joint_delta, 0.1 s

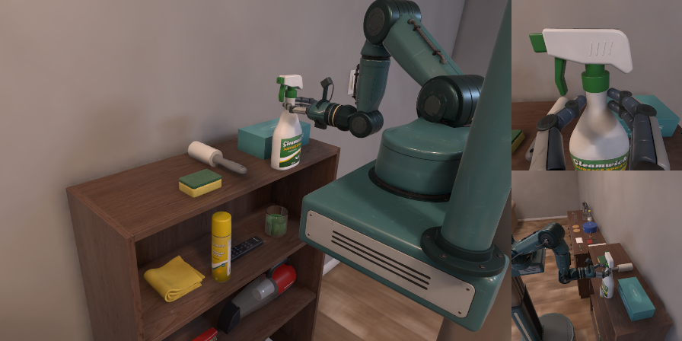R joints 87 -63 50 131 -25 -91 89, 505 -233 1238, 100 1 0, 1 -100 0, 27, tips 0 -21 122, 10 20 123, -10 21 123. Torso joints 925. Camera -131 590 1497, 62 -67 -41, -72 -69 4

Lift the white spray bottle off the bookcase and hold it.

R500500500500500500500482t500526488i500480493m500479492
